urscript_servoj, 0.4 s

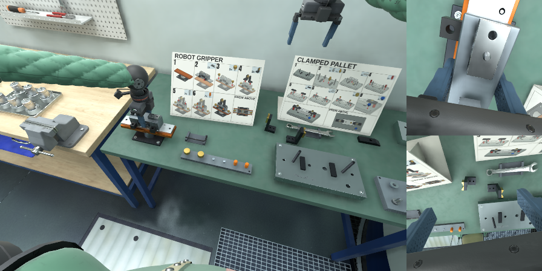R joints 92 42 -79 88 -89 102 -134, 874 -249 1248, 0 0 -100, 0 -100 0, 110. L joints 99 58 -121 113 85 -69 139, 685 345 955, -3 4 -100, 99 -10 -3, 50. Torso joints 793. Base. Head 8 49. Camera 142 13 1548, 64 10 -76, 15 -99 0
servoj([1.6006, 0.7343, -1.3859, 1.5385, -1.5614, 1.7717, -2.3351]) # right
rq_move(0) # right
servoj([1.7196, 1.0148, -2.1048, 1.9637, 1.4762, -1.2088, 2.4207]) # left
rq_move(139) # left
set_torso([0.793])
set_base([0.000, 0.000, 0.0000])
set_head([0.1481, 0.8612])

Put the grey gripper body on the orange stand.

servoj([1.7229, 1.0200, -2.0995, 1.9589, 1.4839, -1.2156, 2.4392]) # left
rq_move(162) # left
set_base([0.000, 0.000, -0.0004])
set_head([0.1479, 0.8595])
